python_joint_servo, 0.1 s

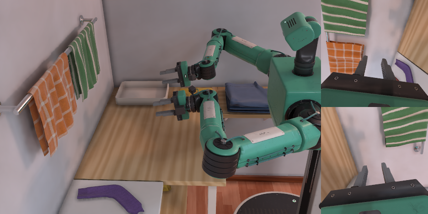R joints 100 50 -96 131 16 -81 2, 627 -181 1084, 98 -1 -17, 17 -1 98, 38. L joints 100 38 -95 128 16 -89 4, 627 108 1088, 99 0 -16, -16 0 -99, 38. Torso joints 531. Base. Camera 462 1288 1807, 11 -85 -51, -99 -9 -6
right.servo_j([1.747, 0.865, -1.667, 2.287, 0.276, -1.416, 0.027])
right.gripper.move(0.038)
left.servo_j([1.745, 0.657, -1.658, 2.230, 0.280, -1.549, 0.065])
left.gripper.move(0.038)
torso.move(0.531)
base.move(0.000, 0.000, 0.000)

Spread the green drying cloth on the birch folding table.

right.servo_j([1.682, 0.844, -1.694, 2.207, 0.077, -1.362, 0.070])
left.servo_j([1.695, 0.634, -1.705, 2.148, 0.081, -1.498, 0.100])
left.gripper.move(0.035)
